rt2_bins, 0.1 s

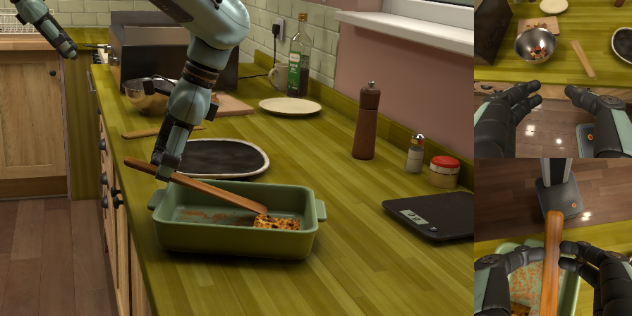R 530 -221 97, -33 9 -94, 32 95 -2, 21, tips 0 -23 159, 15 20 160, -15 20 160. L 468 471 205, 62 0 -79, 0 -100 0, 42, tips 0 33 177, 15 -31 178, -15 -32 178. Camera 266 -1147 471, 38 86 -33, 92 -39 4

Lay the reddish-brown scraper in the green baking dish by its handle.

0 132 127 123 127 124 129 245 128 128 128 128 128 128 128 128 128 128 128 128 128 128 128 183 128 128 128 128 128 128 128 128 128
